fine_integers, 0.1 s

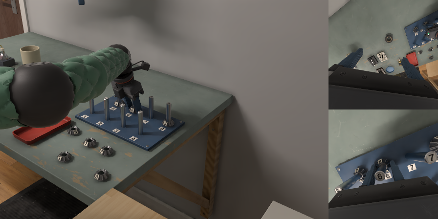R 850 173 26, 27 16 -95, 52 -86 0, 39. L 703 456 345, 0 0 -100, 0 -100 0, 110. Camera 688 -911 625, 21 85 -48, 97 -23 3
84980,17312,2608,-29120,-8145,-4702,3926,70321,45568,34454,31399,21,-26,11000

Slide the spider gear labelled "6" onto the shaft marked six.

84919,17286,2627,-29064,-8109,-4628,5926,70319,45569,34453,31410,20,-11,11000
